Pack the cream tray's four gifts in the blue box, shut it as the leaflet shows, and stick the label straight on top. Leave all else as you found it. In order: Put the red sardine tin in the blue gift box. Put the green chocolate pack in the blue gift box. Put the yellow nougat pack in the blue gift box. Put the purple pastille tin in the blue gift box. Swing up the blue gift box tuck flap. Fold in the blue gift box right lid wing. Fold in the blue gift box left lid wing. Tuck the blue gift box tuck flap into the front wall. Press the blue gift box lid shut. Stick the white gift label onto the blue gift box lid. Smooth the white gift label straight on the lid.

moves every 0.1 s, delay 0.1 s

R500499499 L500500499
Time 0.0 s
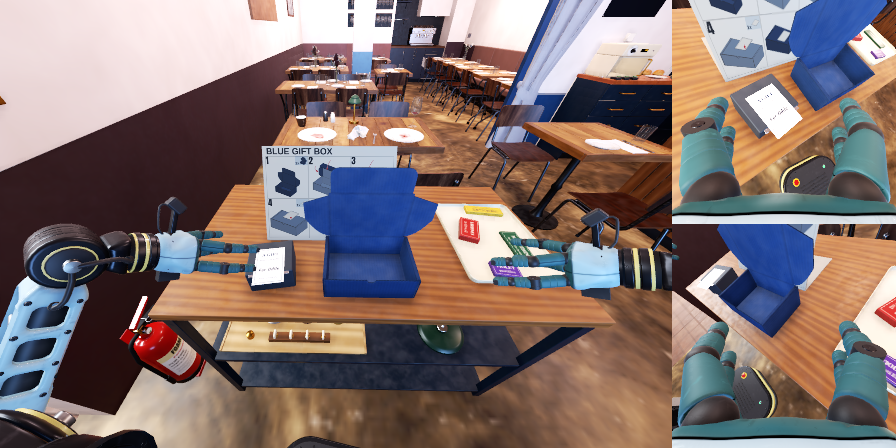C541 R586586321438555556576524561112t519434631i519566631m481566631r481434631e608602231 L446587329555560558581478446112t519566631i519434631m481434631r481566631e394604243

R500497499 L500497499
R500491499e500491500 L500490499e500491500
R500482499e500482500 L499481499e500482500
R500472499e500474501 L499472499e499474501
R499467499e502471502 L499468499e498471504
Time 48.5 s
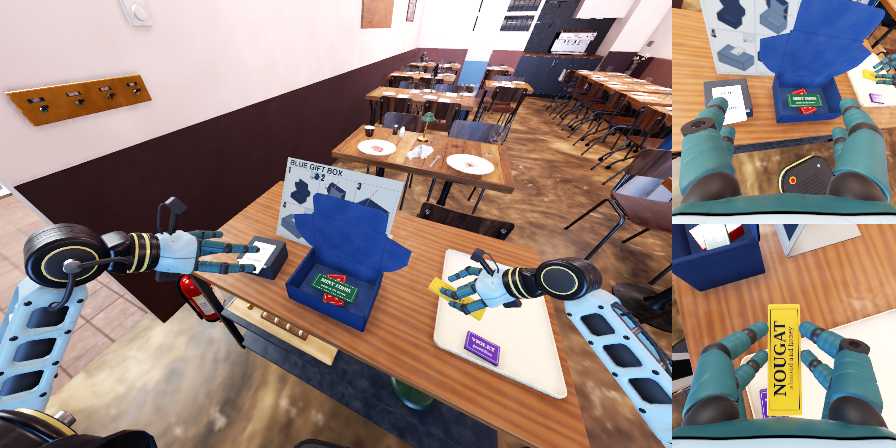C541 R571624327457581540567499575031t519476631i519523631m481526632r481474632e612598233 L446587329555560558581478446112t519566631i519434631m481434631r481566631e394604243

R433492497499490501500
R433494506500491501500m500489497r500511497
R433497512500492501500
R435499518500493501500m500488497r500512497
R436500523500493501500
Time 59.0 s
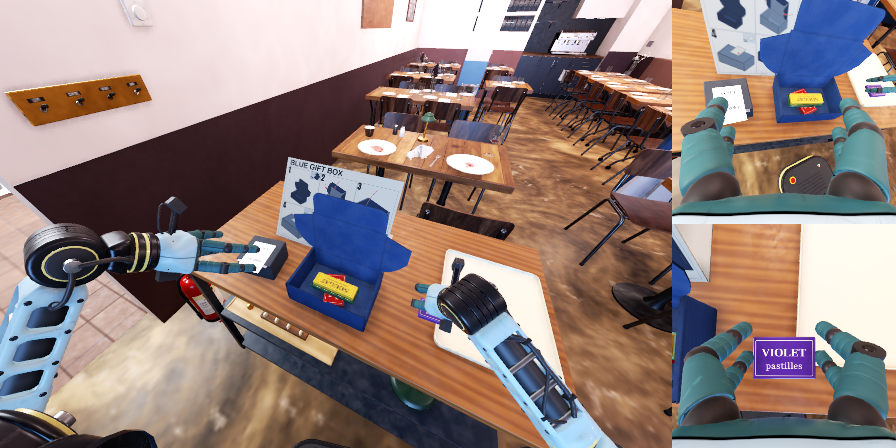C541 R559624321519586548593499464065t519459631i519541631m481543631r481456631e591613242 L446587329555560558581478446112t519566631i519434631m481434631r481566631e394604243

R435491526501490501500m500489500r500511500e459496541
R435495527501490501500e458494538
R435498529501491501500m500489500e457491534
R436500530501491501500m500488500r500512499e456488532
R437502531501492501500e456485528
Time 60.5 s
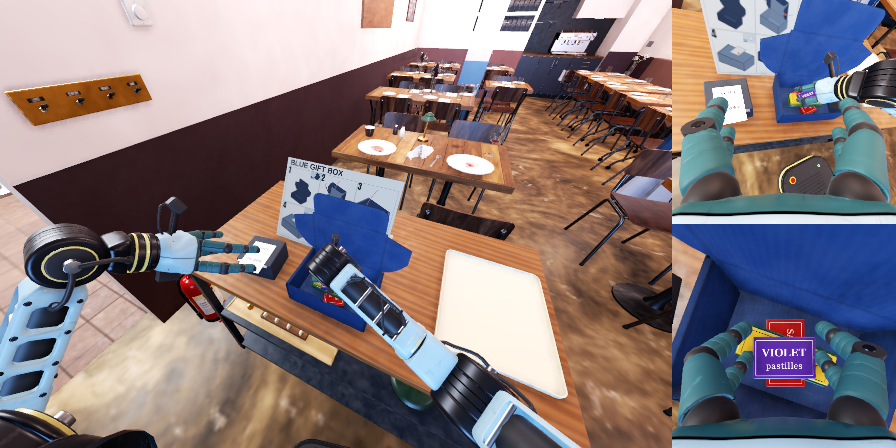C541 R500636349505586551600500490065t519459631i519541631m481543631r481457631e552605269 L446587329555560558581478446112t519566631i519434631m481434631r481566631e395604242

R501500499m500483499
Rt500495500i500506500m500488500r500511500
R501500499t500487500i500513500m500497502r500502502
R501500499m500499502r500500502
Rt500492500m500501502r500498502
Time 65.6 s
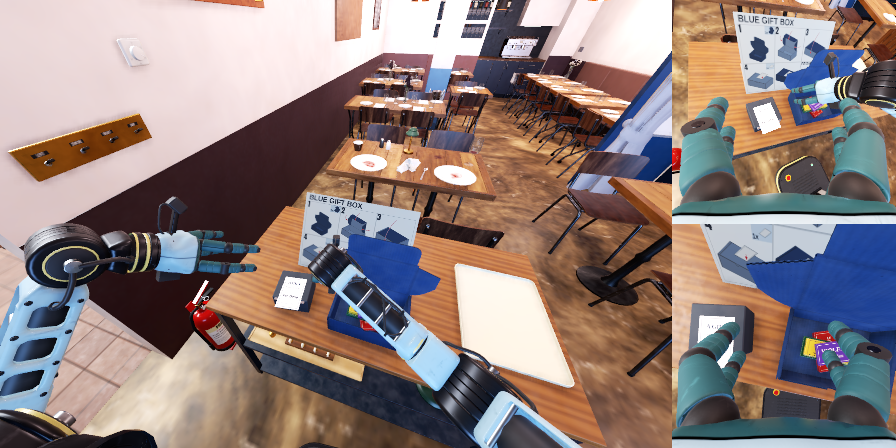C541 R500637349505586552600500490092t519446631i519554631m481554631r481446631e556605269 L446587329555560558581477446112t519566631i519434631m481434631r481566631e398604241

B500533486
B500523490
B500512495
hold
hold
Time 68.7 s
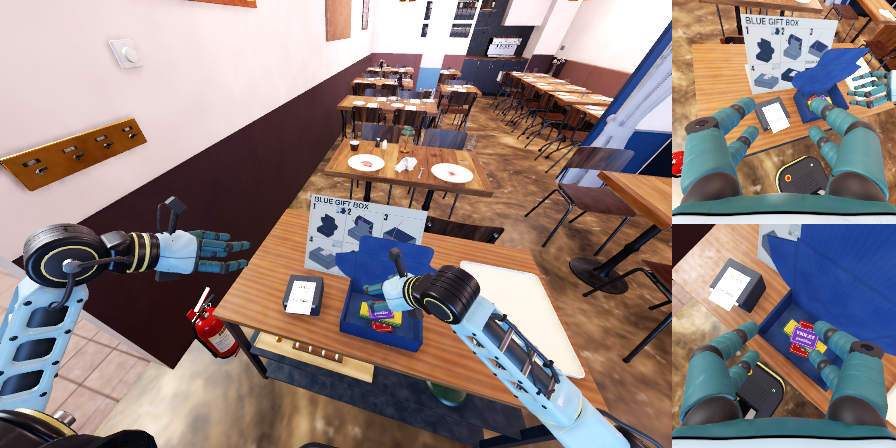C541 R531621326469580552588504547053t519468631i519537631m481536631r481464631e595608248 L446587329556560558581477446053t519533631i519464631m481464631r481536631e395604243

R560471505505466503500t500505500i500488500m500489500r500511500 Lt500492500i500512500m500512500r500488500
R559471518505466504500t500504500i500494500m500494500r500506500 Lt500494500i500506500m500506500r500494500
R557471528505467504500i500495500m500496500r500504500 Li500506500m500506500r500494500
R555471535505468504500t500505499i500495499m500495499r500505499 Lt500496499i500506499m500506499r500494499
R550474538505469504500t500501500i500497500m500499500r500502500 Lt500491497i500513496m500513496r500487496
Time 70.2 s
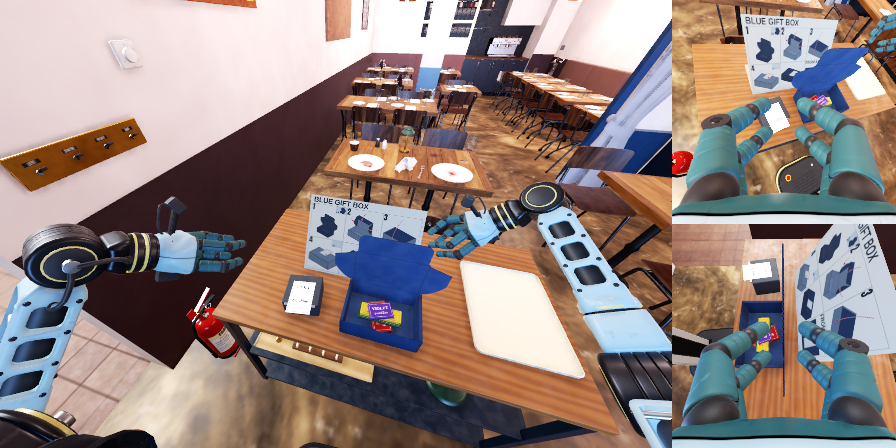C541 R566605351432570519526499597030t519477631i519523631m481523631r481477631e602586267 L446587329555560558581478446026t519521631i519479631m481479631r481521631e394604243

hold
hold
hold
L500499497
hold
hold
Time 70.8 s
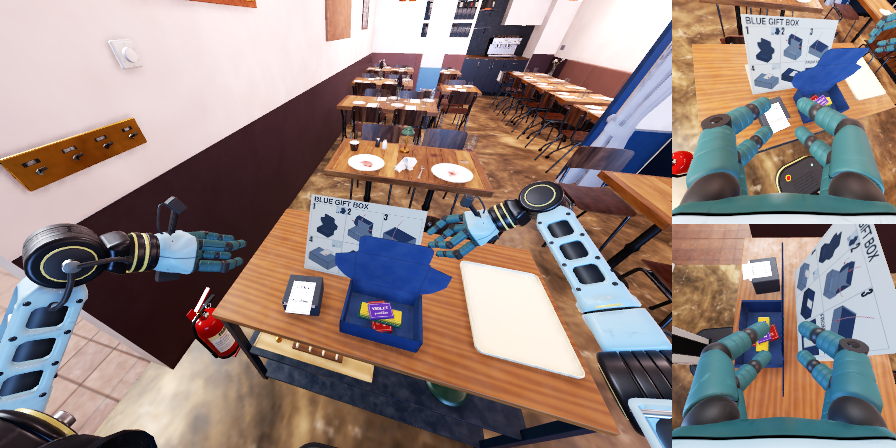C541 R566605352432571519526499597030t519477631i519523631m481523631r481477631e602585267 L446587328555560558581478446026t519521631i519479631m481479631r481521631e394604242

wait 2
L503499498500501498500
L509497497498502494500
L519494495496503488500e500499503
L529490493493505481500e499498504
L539485490490508473500e499499505
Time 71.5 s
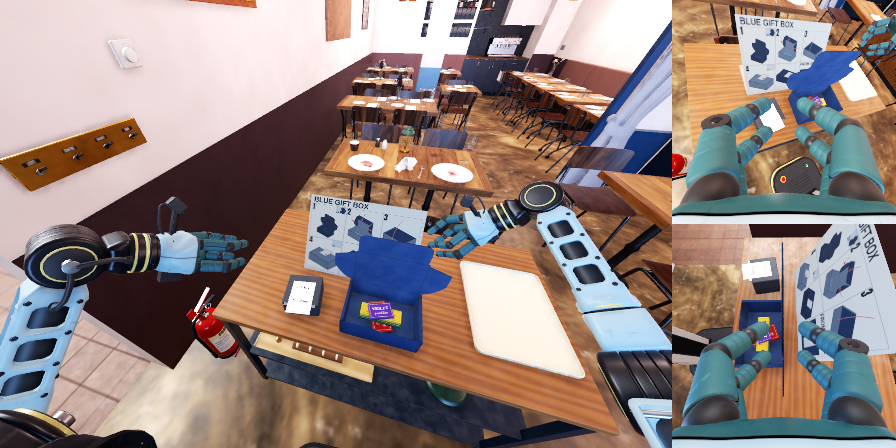C541 R566605352432571519526499597030t519477631i519523631m481523631r481477631e602585267 L449586328560558555578472445026t519521631i519479631m481479631r481521631e395604243

L545478487485509465500e500501507
L549470484479511458500e501501509
L548461483472511452500e502501510
L543453484464512446500e503502510
L534447489456512442500e503502511
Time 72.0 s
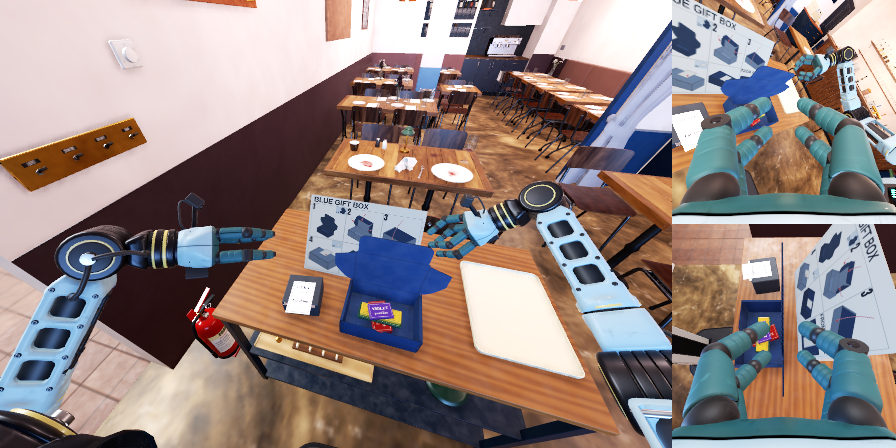C541 R566605352432571519526499597030t519477631i519523631m481523631r481477631e602585267 L468576322589530535545426450026t519521631i519479631m481479631r481521631e395604246

L522443499447513439500e503503512
L507443515438513438500e504503514
L491449535429514437500e505503516
L478462556422515437500e507503517
L471482574416516437500e507503519
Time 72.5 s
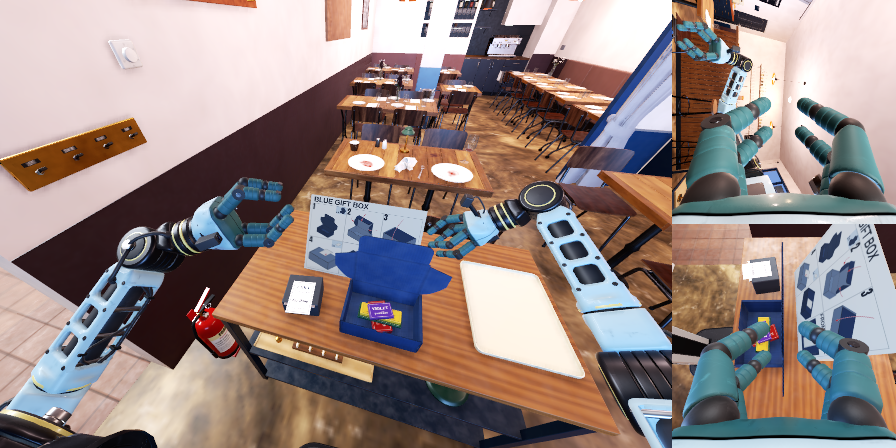C541 R566605352432571519526499597030t519477631i519523631m481523631r481477631e602585267 L476549326589459523454419535026t519521631i519479631m481479631r481521631e395604253

L470507586411518438500e508502520
L477536589408519439500e507501520
L487564584406520441500
L502588571405520444500
L515604553405518448500
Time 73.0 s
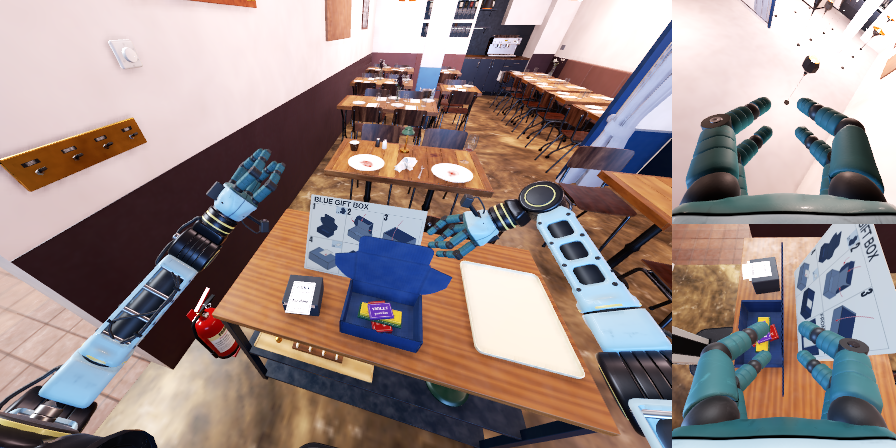C541 R566605351432571519526499597030t519477631i519523631m481523631r481477631e602585267 L465555360558451566453545575026t519521631i519479631m481479631r481521631e397604260

L526612532405516453500e506497522
L531613511405512462500e506494525
L528602493411509475500e505489528
L519584480421507488500e503484530
L507563472433505497500e501481529
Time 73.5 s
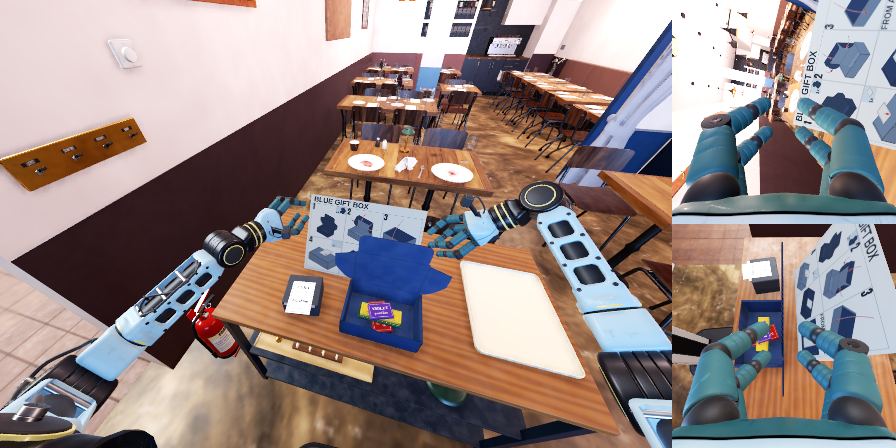C541 R566605351432571519526499597030t519477631i519523631m481523631r481477631e602585267 L476606374564528571516586451026t519521631i519479631m481479631r481521631e400601271

L498546468442504503500e501481528
L492531467450504505500e501482525
L489520467457503506500e502483522
L488511469464503506500e502485518
L489505474471502506500e502488515
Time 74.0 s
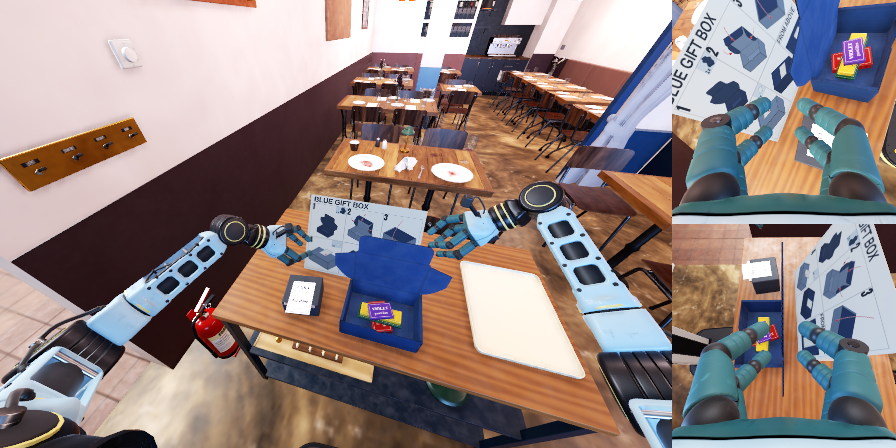C541 R566605351432571519526499597030t519477631i519523631m481523631r481477631e602585267 L475624361566569531512531406026t519521631i519479631m481479631r481521631e400595279

L491501479478502505500e503491512
L493500485485501503500e503494509
L496499491491501502500
hold
hold
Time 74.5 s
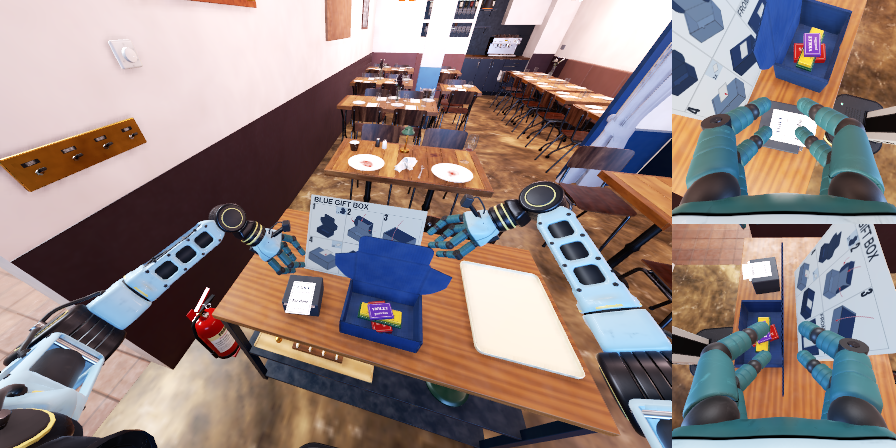C541 R566605351432571519526499597030t519477631i519523631m481523631r481477631e602585266 L471626353562578507509501400026t519521631i519479631m481479631r481521631e400591283

hold
R496503499t500505500i500494500m500495500r500505500
R492508501
R485515502499500501500t500505500i500494500m500495500r500505500
R480520504t500505500i500494500m500495500r500505500 L499499499
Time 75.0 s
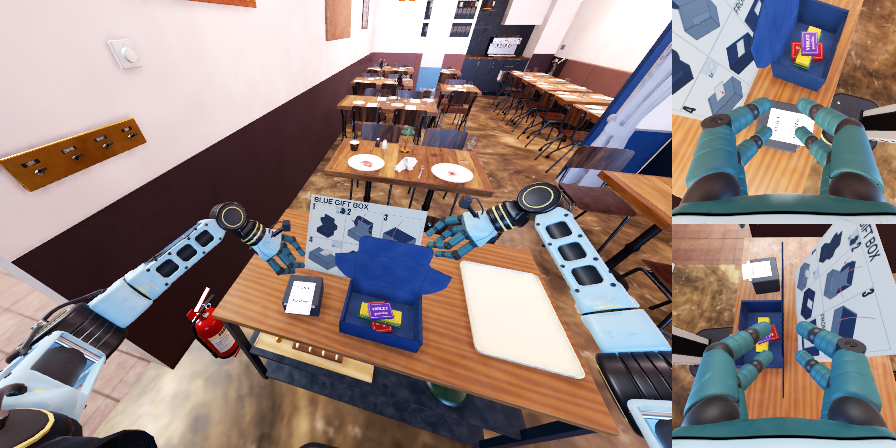C541 R565606352432571519526499597023t519480631i519519631m481520631r481480631e601586267 L471626353561579505509500400026t519521631i519479631m481479631r481521631e400591283

R477522504t500505500i500494500m500495500r500505500
R479521504t500505500i500494500m500495500r500505500
R483517503t500505500i500494500m500495500r500505500
R488512502t500505500i500494500m500495500r500505500
R493507500t500505500i500494500m500495500r500505500
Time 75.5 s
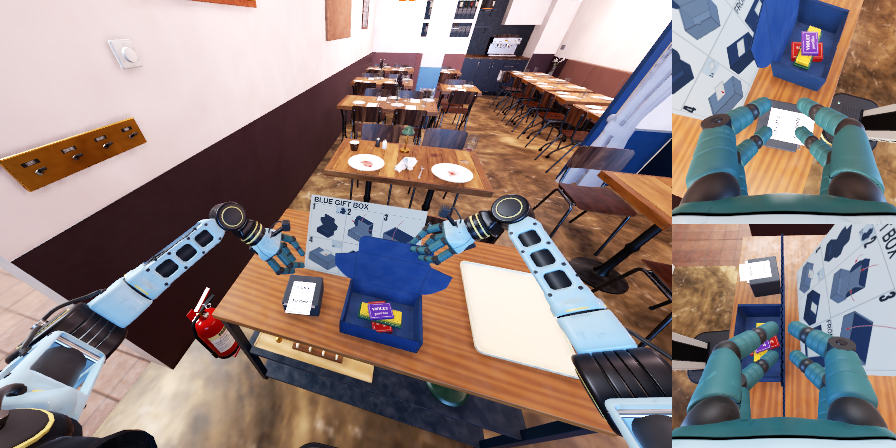C541 R556615354431571518526501597007t519488631i519511631m481513631r481487631e597589268 L471626353561579505509500400026t519521631i519479631m481479631r481521631e400591283

Rt500505500i500495500m500495500r500505500
Rt500501500i500499500m500495500r500505500
Ri500499499m500495500r500503500
Rt500512493i500480489m500484491r500517491
Rt500524486i500465476m500469478r500532478
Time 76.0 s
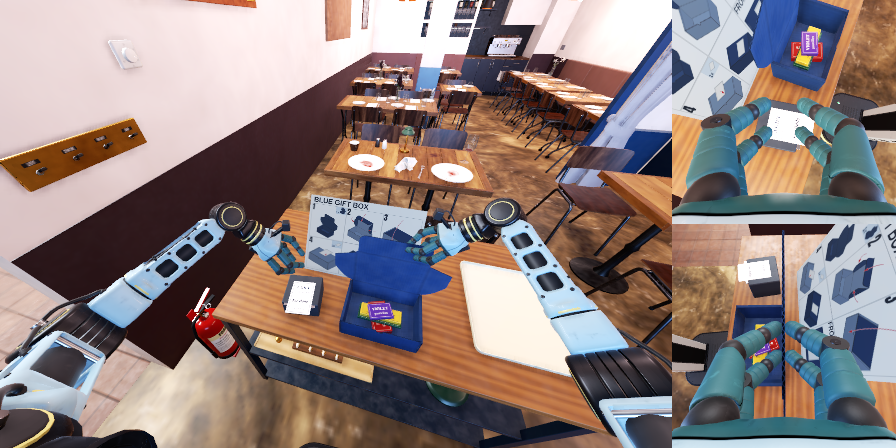C541 R554616354431570518526501597001t519491632i519508632m481508632r481491632e596590268 L471626353561579505509500400026t519521631i519479631m481479631r481521631e400591283

R499500495504500499500t500530479i500458463m500460465r500541464
R498500490509500497500t500529480m500462466r500540465
R496502483517500495500m500462467r500539466
R495503476523500494500t500528481
R494505473528500493500i500459464
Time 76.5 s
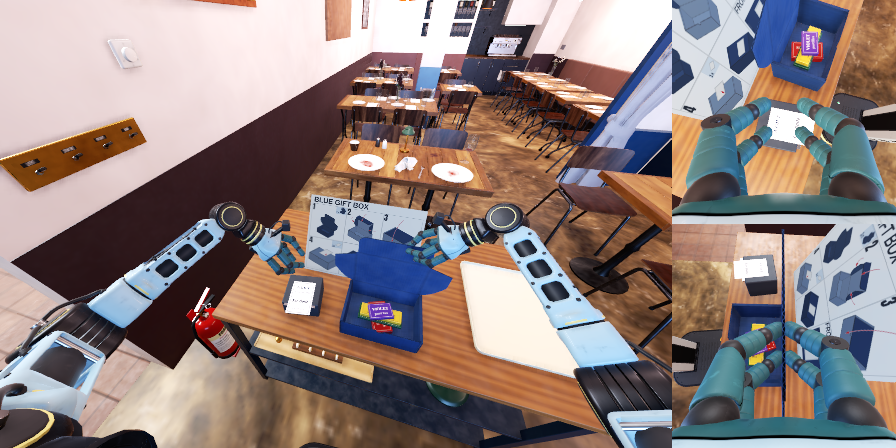C541 R554617351434570527526487596000t519494630i519506631m481506630r481493630e601595259 L471626353561579505509500400026t519521631i519479631m481479631r481521631e400591283

R494506473530500492500
R495507478530499492500
R496509483530499491500
R497510486531499491500
R497511487531499491500
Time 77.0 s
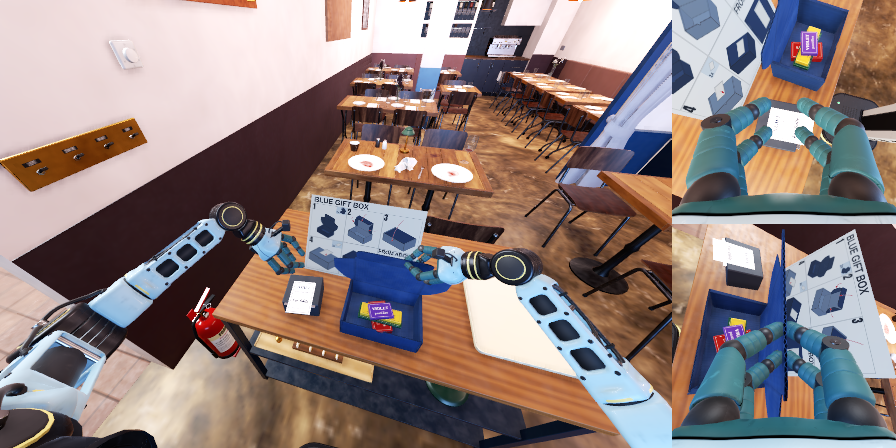C541 R552619343441561553523449583000t519495630i519506631m481505630r481493631e607601242 L471626353561579505509500400026t519521631i519479631m481479631r481521631e400591284

R498512488531499491500
R498512489531500491500
R499513491531500491500
R498514493531500491500
R498514495531499491500t500526482r500540465
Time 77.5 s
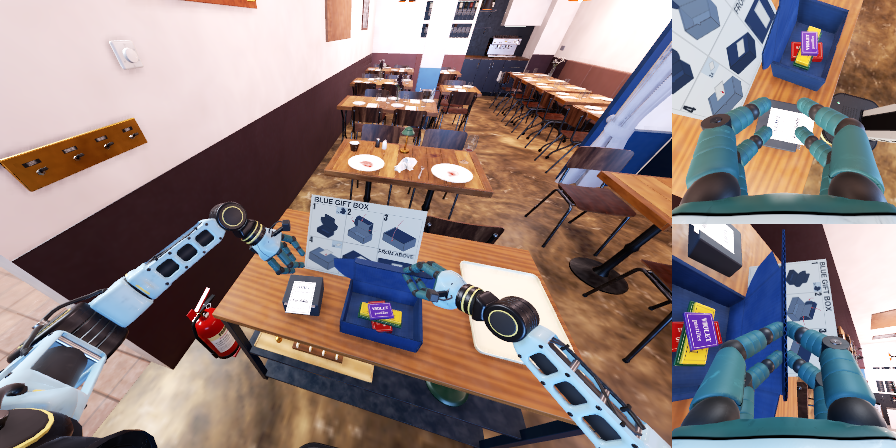C541 R550622339447538576515416552000t519495630i519506631m481505630r481493631e607604226 L471626353561579505509500400026t519521631i519479631m481479631r481521631e400591284

R498515496531500491500e523474511
R502516498531501491500e524471524
R504516499530502491500e513483525
R504514500528501491500e500498520
R502510500521500493500e494506514
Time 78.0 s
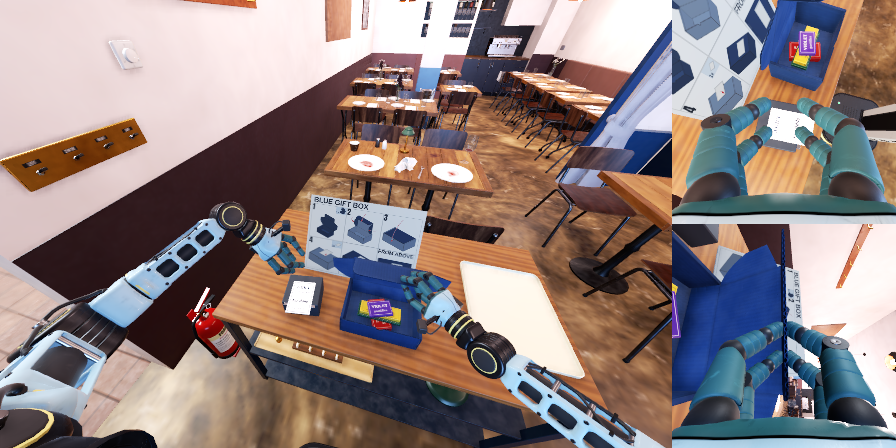C541 R550627338450506586504400509000t519495629i519506631m481505630r481493630e613597229 L471626353561579505509500400026t519521631i519479631m481479631r481521631e400591284

R503501502502500498500
R503492503483500504500
R502487504471500507500
R499485503469499508500e484521477
R499486502469498508500e470534478
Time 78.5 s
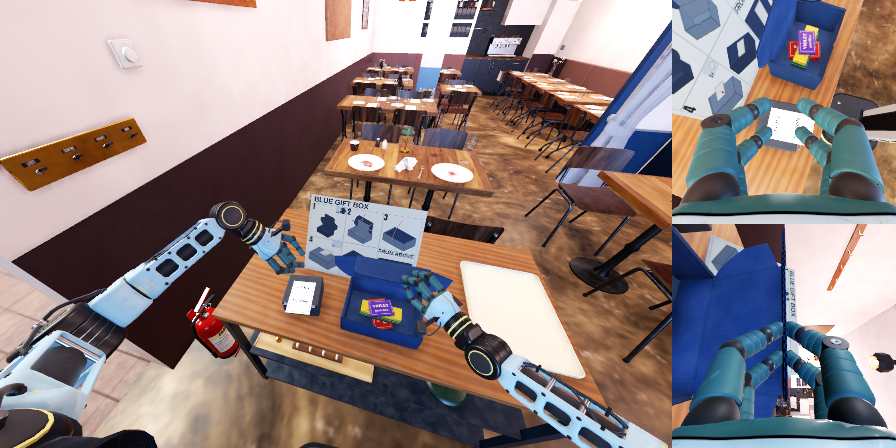C541 R551627340451507587503401510000t519494629i519506631m481506630r481494630e614596230 L471626353561579505509500400026t519521631i519479631m481479631r481521631e400591284

R503486504467500508500e471531492
R505486505468501508500e484515511
R505488505473501506500e495503520
R504492503481500504500t500526483i500458463
R503495501490500502500
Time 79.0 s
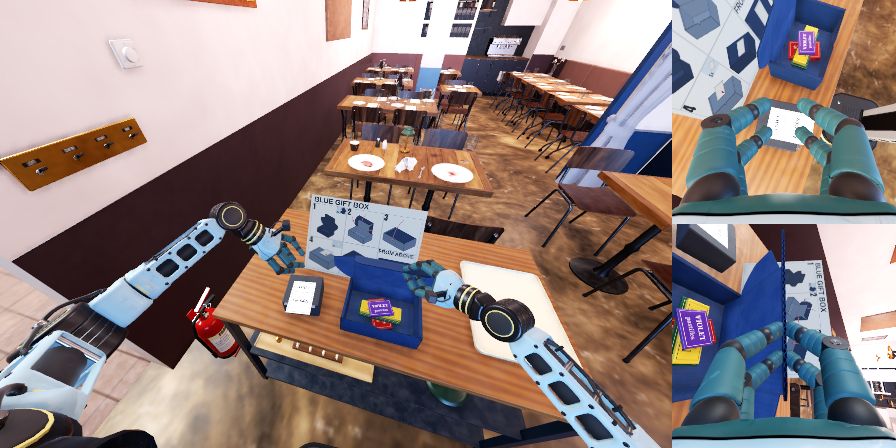C541 R551622342447539575515417553000t519494630i519506631m481506630r481494630e606606228 L471626353561579505509500400026t519521631i519479631m481479631r481521631e401591284

L501499498
R500499498499500500500
hold
hold
R500499499t500517491i500471481m500474483r500527482
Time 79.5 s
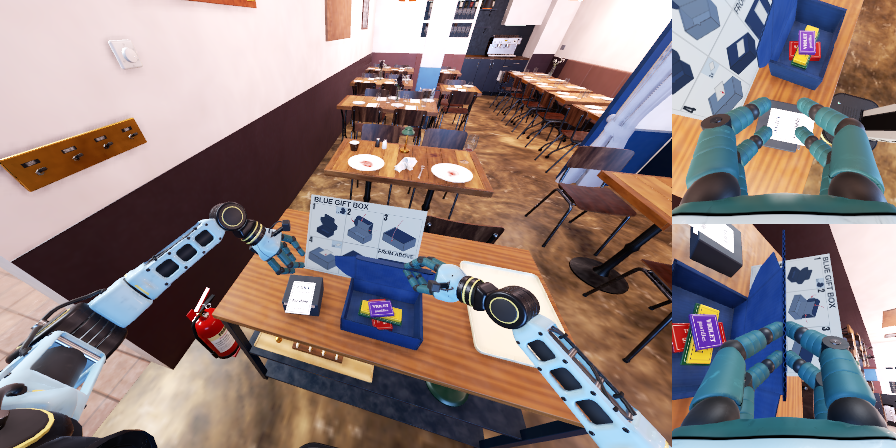C541 R551621342446544572516422561000t519494630i519506631m481506630r481493631e605605230 L471626353561579505509500400026t519521631i519479631m481479631r481521631e400591283

Rt500503499i500495498m500495498r500505498
Rt500498500i500502500m500502500r500498500
R499499499t500496500i500504500m500504500r500497500
R499499499t500492500i500509500m500508500r500493500
Rt500486500i500514499m500514500r500487500
Rt500490500i500511499m500511500r500489500
Rt500494500i500506499r500493500
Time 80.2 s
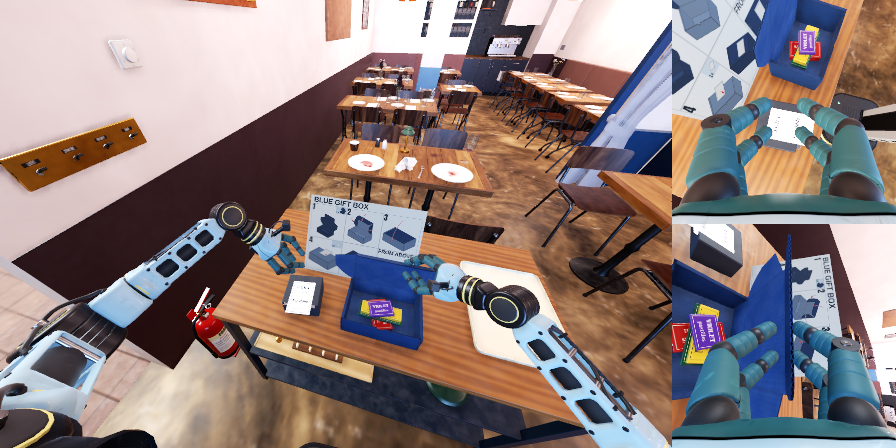C541 R551621342446545571516422561020t519482630i519518631m481517631r481483631e606605230 L471626353561579505509500400026t519521631i519479631m481479631r481521631e400591283

Rt500499501i500501500
R504498497 L503498500501501500500
R512497492 L508497502501502501500
R526494485 L516494505502505503500
R543491477499500500500 L526491509502507504500
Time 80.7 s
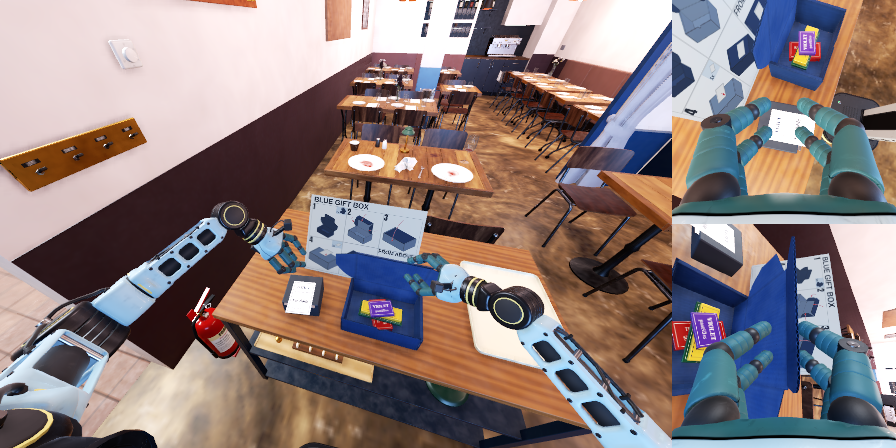C541 R554620341446545571516422561026t519479631i519522631m481521631r481479631e607604229 L473626353561579505507500400026t519521631i519479631m481479631r481521631e401591284

R553491477492501500500 L534488512503510506500
R554494488480503500500 L539487515504511506500
R549498502468504500500 L540490515505511506500
R542501513461505499500 L538496515504509506500
R532506518458506499500 L535504514503508505500
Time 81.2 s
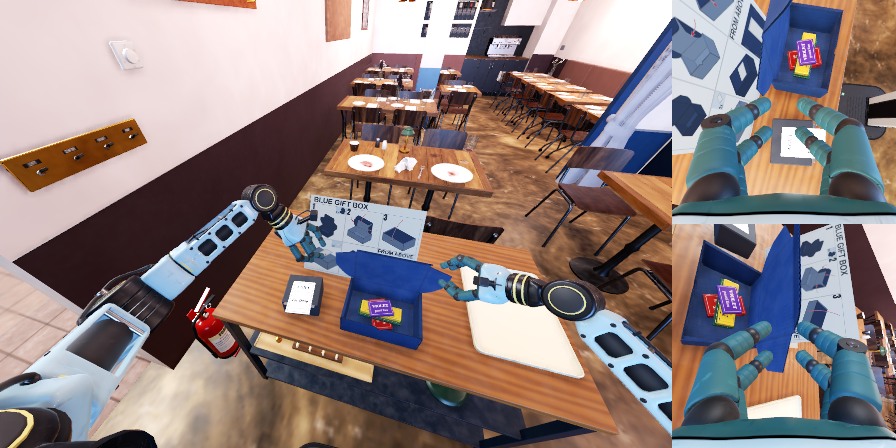C541 R574619336448561560518439577026t519479631i519521631m481521631r481479631e616593226 L487622360555584500492505400026t519521631i519479631m481479631r481521631e414590296

R522512521457506498500 L532511511502505503500
R511517519462505498500 L526515507502503502500
R500518516471504497500 L518514504
R494515510481503498500 L510510502
R494509505 L504505500
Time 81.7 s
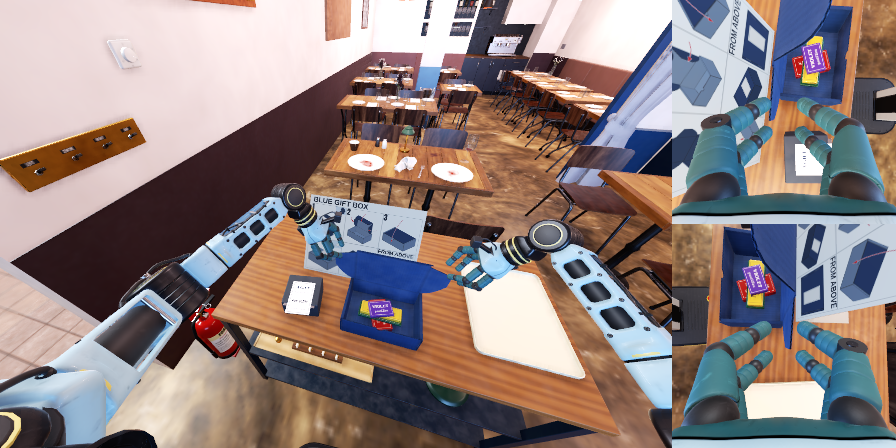C541 R581626343452585523524488596026t519480631i519521631m481521631r481479631e610589252 L499627363551586498485507401026t519521631i519479631m481479631r481521631e427588301

hold
hold
R499500499500500499500
hold
R499499499
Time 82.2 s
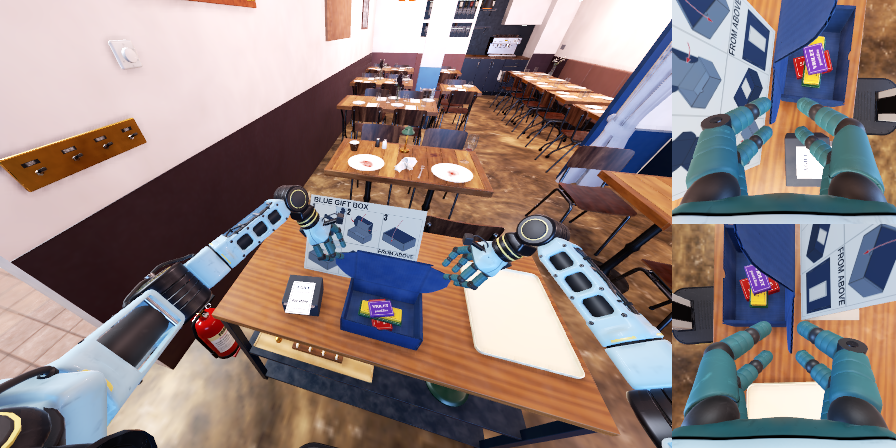C541 R580628344453586518525493597026t519479631i519521631m481521631r481479631e607589257 L500628364551586499485507401026t519521631i519479631m481479631r481521631e428589302

hold
hold
L498499499
hold
hold
hold
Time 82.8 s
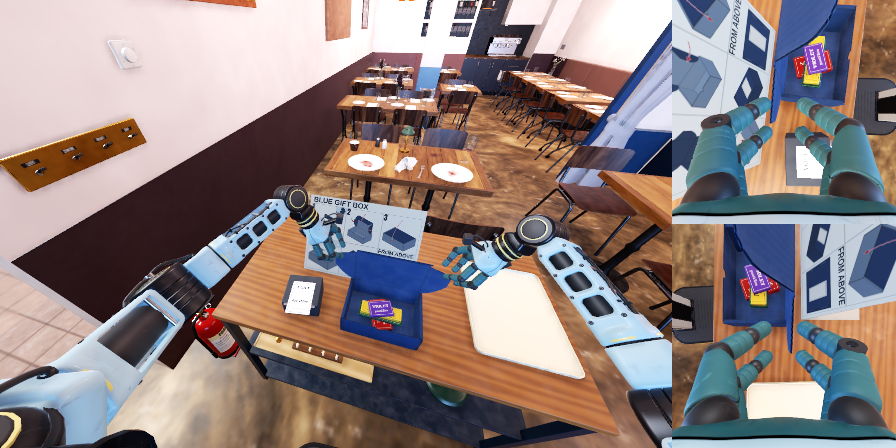C541 R581627344453586518525493597026t519479631i519521631m481521631r481479631e607589257 L500628364551586499485507401026t519521631i519479631m481479631r481521631e428589301

R499501501t500505500i500495500m500496500r500505500 L502502502499502500500t500495500i500505500m500505500r500495500
R498504503499500500500 L505505505499504500500i500506500m500506500
R496510507497501501500t500506500i500495500m500496500r500505500 L510510509498506501500t500495500r500494500
R494516510t500506500i500495500m500496500r500505500 L513514510498507501500t500495500i500506500m500506500r500494500
R491519509498501501500t500506500i500495500m500496500r500505500 L513518506498505501500t500495500i500506500m500506500r500494500
R490519506t500506500i500495500m500496500r500505500 L512518501t500495500i500506500m500506500r500494500
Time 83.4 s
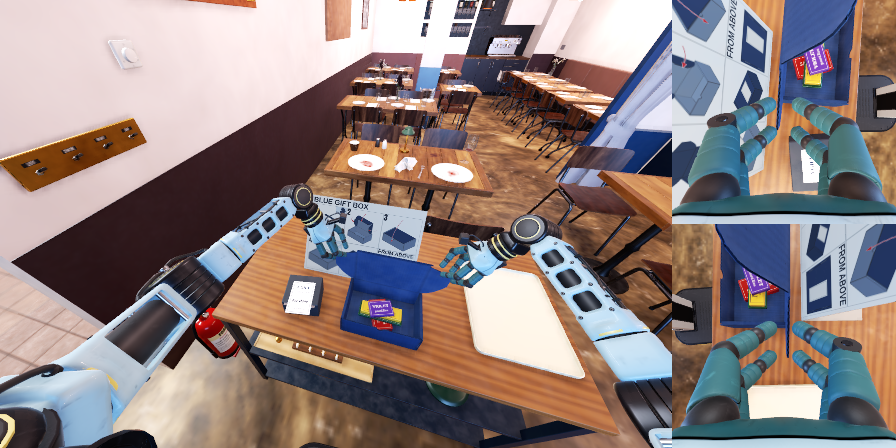C541 R580630346452586517526496597013t519486631i519516631m481517631r481484631e605589260 L503631367550586493479504402014t519515631i519485631m481485631r481515631e436586304

R491515502t500506500i500495500m500496500r500505500 L509515497t500495500i500506500m500506500r500494500
R492511500t500506500i500495500m500496500r500505500 L506510497t500495500i500506500m500506500r500494500
Rt500501500i500495500m500496500r500505500 L503506497t500495500i500506500m500506500r500494500
Ri500499500m500496500r500505500 L501503498t500495498i500509496m500509496r500492496
Rm500496500r500505500 Lt500484490i500525484m500525484r500475484
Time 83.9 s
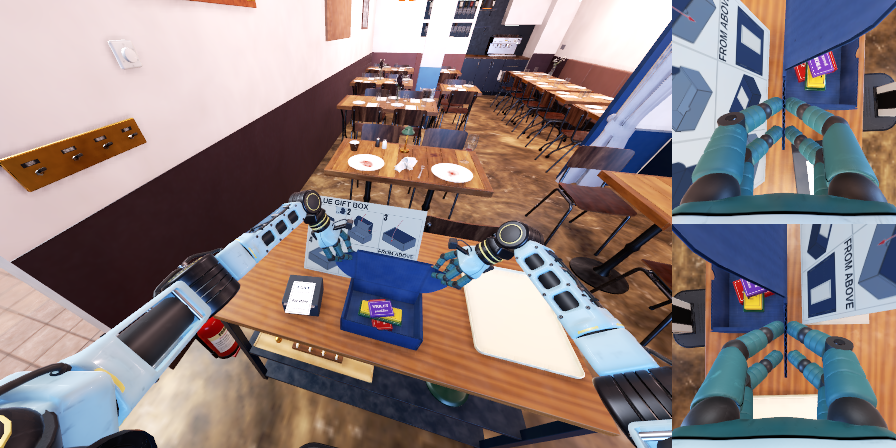C541 R576637348452586516526496596000t519493632i519510632m481511631r481491631e602591262 L507636367550586492477504403000t519508632i519492632m481492632r481508632e442586305

Rm500496500r500501500 Lt500474482i500538469m500538469r500462469
Rt500513494i500481491m500485492r500516491 Lt500472480i500540465m500540465r500460465
R499500499499501500500t500523486i500466478m500470480r500531478
R498500497499504500500t500530478i500458464m500460466r500540464 L499500496499496500500i500539466
R497500494499509501500t500529479i500459465m500461467r500539465 L498501493498491499500t500474482
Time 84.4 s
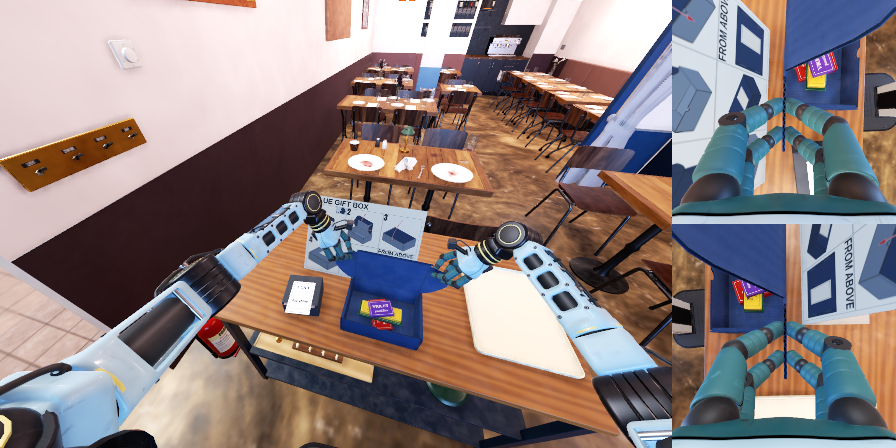C541 R576637348452586516526497596000t519495631i519508631m481508630r481495631e602591262 L507637367550586492477504403000t519506630i519494631m481494631r481506630e442586305

R495500488499517503500t500528480r500539466 L498502487497483498500
R493501484499524505500 L497503482497476496500
R491502481499529507500 L498503479496472494500e465523480
R490503481500530508500 L499504478495470492500
R489504482500530510500 L500505478494471490500
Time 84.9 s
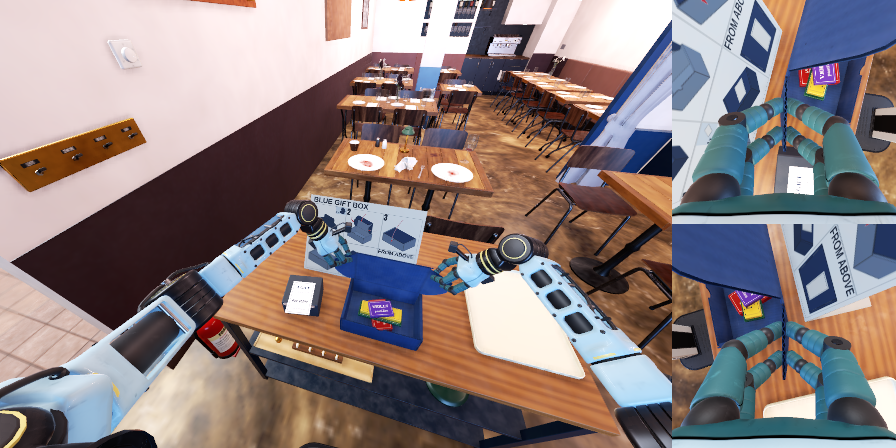C541 R574638343455584529554500584000t519495630i519507631m481507630r481495630e607596249 L506637362554584504507501400000t518507630i519495630m481494630r481506630e429595298

R488505484501530512500 L501505479494471489500
R488504486500530514500 L503505482494472488500
R487504489500529515500 L505504484493472487500i500538468m500539467
R488503492499528516500i500461467m500463469 L506504487492472485500
R487502494500528517500 L507503489491473485500
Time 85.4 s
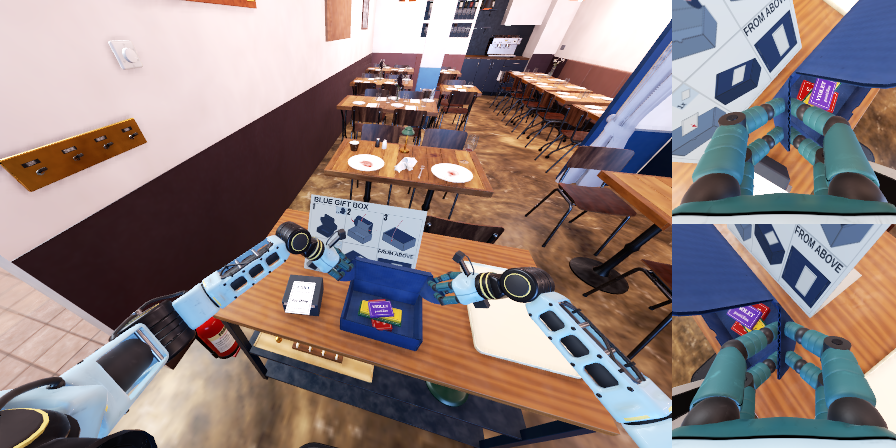C541 R570639338459577549584511553000t519494631i519506630m481507629r481495631e609600235 L507639356560577523547489412000t518507630i519495630m481494630r481506631e420603287

R487502496501527518500 L508502491491473484500
R487502498502527518500e489515480 L509502492492473483500i500536470m500537469
R487502499503527518500i500462468m500464471r500540464 L510502493494473482500
R486503499505526517500 L510503492496475482500
R487507493512520512500i500462470m500465472 L506507488505481483500t500471480m500536470r500459464
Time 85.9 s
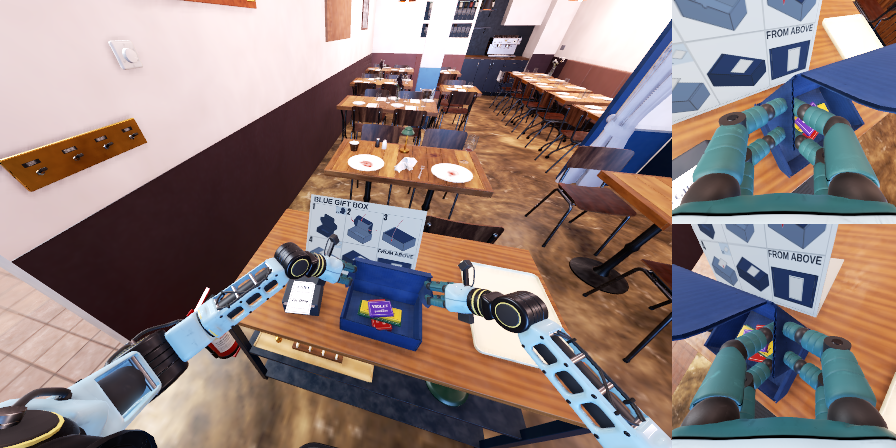C541 R566639338464567565593531520000t519493631i519506629m481506629r481494631e606605228 L510639353563568538571469436000t518509631i519496629m481495629r481507631e420609279

R488512486520512506500 L502512482514488485500
R489518481526505500500 L498517478522494487500i500535472m500536471
R490521479528501496500 L497521477526498488500
R491524480528500495500t500531478i500464471r500541463 L496523478528501489500
R492525481529499494500 L497524480528501490500
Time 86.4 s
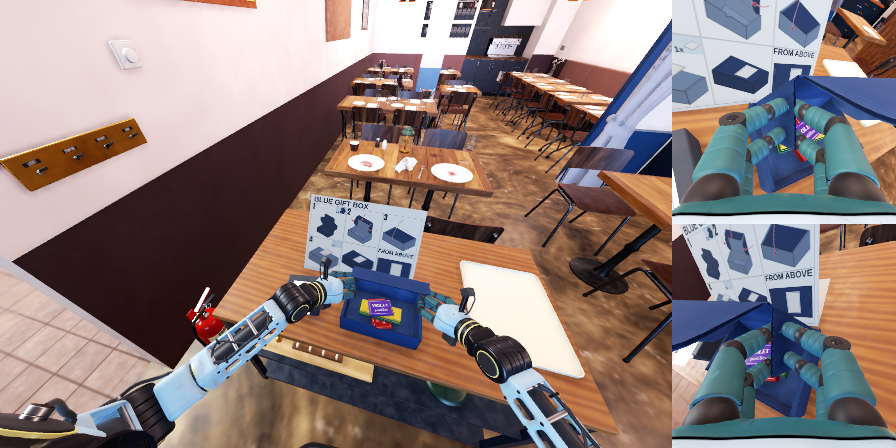C541 R563644333474544586594533511000t519492631i519505629m481507628r481494631e595613212 L511644347566545561575467443000t518509631i519496629m481495629r481508631e420618260

R493527483529498494500 L497526482528501491500
R494527485528498494500 L498526484527501491500
R495523488523498496500 L499522487523502492500t500470479i500534473m500536472r500458463
R495517491517498497500 L500515490517502494500
R496510495 L501508493510502496500
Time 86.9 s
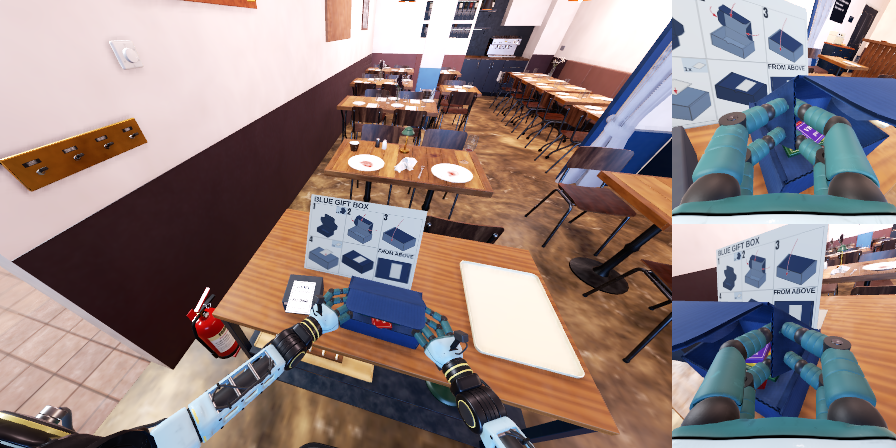C541 R561654327477510597596516521000t519493631i519505629m481507628r481494631e587615206 L509654341569510572572483433000t518509631i519496629m481495629r481508631e424621248

Ri500464473m500464474r500541462
R497501498
hold
Li500534474m500536473r500458462
Rt500525484i500471481m500472481r500534473 L502498499t500476485i500527482m500529481r500465474
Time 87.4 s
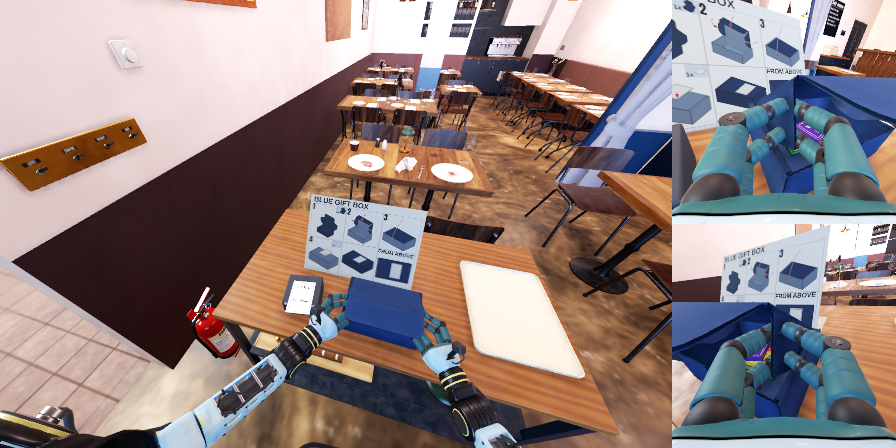C541 R561656325478503597597513522000t519493631i519505629m481507629r481494631e586616207 L509657339569503572572487432000t518509631i519496629m481495629r481508631e425621248

Rt500509496i500489495m500489495r500513493 L502497499t500491496i500510495m500511495r500486493
R497499499t500499500i500501500m500501500r500499500 Lt500501500i500499500m500499500r500501500
Rt500497500i500503500m500503500r500497500 Lt500503500i500497500m500497500r500503500
R498501499t500495500i500504500m500505501r500495500 L501498499t500505500i500496500m500495500r500504500
Rt500487499i500514501m500515502r500486499 Lt500512500i500486501m500486501r500513499
Ri500516500m500518501 Lt500509500i500484501m500484502r500512499
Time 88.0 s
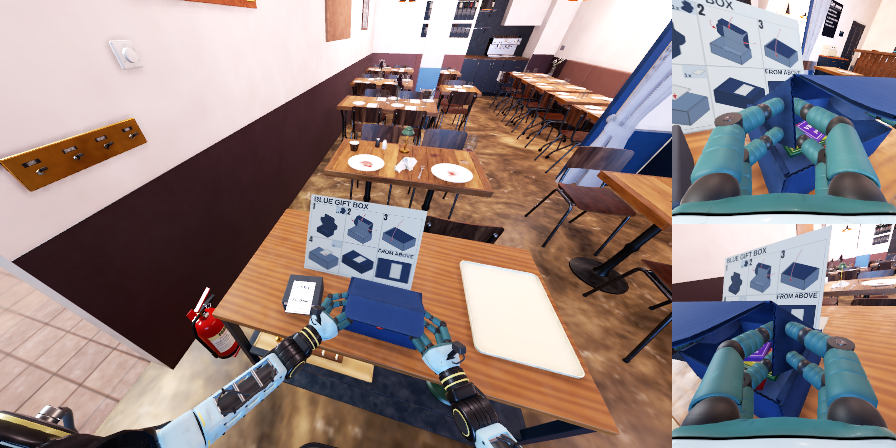C541 R560656325476502597596513523005t519489632i519510630m481511629r481490631e587616207 L509656339570502572571487431004t518512631i519492630m481492629r481511632e425621249

Rt500493499i500512500m500517501r500491499 Lm500484501r500508499
Ri500503501m500508501r500497500 L500500499i500495501m500489501r500502500
Ri500499501m500497501 Lm500498500
Rm500493500 Li500502500m500504500
Rm500493500 Lm500506500
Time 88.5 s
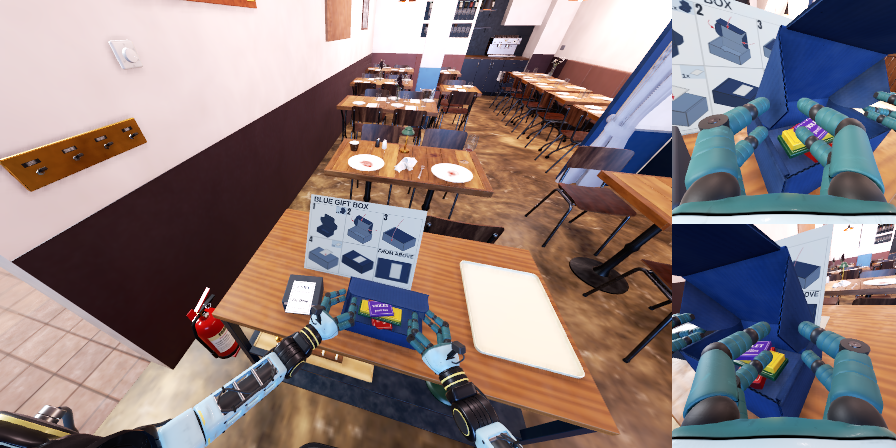C541 R560656325476503597596513524028t519478631i519522631m481528631r481479631e587616208 L509656339570502571571487431027t518521631i519478631m481473631r481521631e425621249

R499499499 Li500501500
R498499500
hold
hold
hold
